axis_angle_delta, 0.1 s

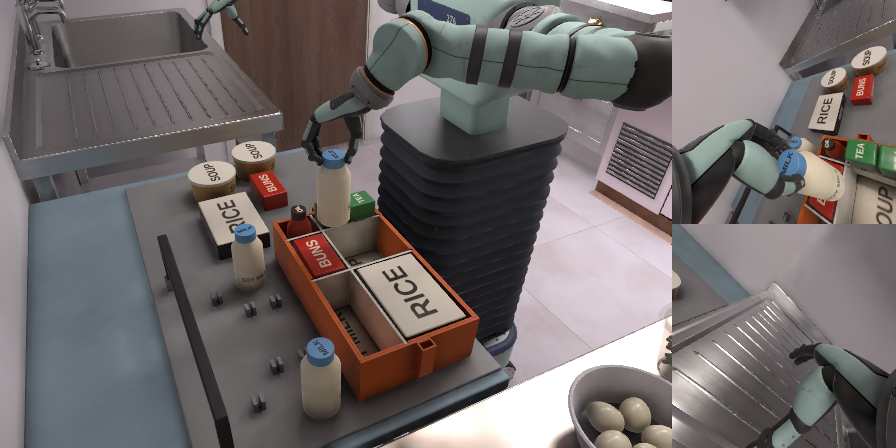R 461 -459 250, 0 1 -100, 100 -9 0, 81, tips 13 -22 96, 18 101 97, 3 101 98. L 483 283 267, 0 -1 -100, -85 52 -1, 29, tips 13 -19 104, 18 -60 106, 3 -60 105. Base. Camera 780 924 649, -34 -73 -59, -91 42 0

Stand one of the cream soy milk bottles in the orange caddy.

right position: 0.0 0.0 0.0; thumb: 0.0 0.1 0.1; index: 0.0 0.0 -0.1; middle: 0.0 0.0 0.0
left position: 1.7 5.2 -0.4; rotation: 0.68 -0.21 0.70 0.9; gripper: 1.4; thumb: 0.2 -1.7 -0.4; index: -0.1 1.2 -0.3; middle: 0.0 0.4 -0.1
base: 0.0 0.0 0.0
